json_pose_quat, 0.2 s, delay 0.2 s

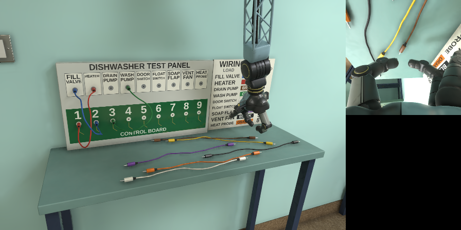R 601 -282 57, 3 -30 -95, 95 -27 12, 22, tips 0 -24 158, 30 123 158, 0 22 160, -30 125 157. Camera 118 626 450, 70 -62 -34, -66 -75 3
{"arm": {"position": [0.601, -0.282, 0.057], "rotation": [0.130, 0.794, 0.589, -0.077], "gripper": 0.022, "thumb": [0.000, -0.024, 0.158], "index": [0.030, 0.123, 0.158], "middle": [0.000, 0.022, 0.160], "ring": [-0.030, 0.125, 0.157]}}

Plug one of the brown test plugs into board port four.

{"arm": {"position": [0.602, -0.284, 0.058], "rotation": [0.127, 0.809, 0.569, -0.080], "index": [0.030, 0.124, 0.157], "middle": [0.000, 0.022, 0.161]}}
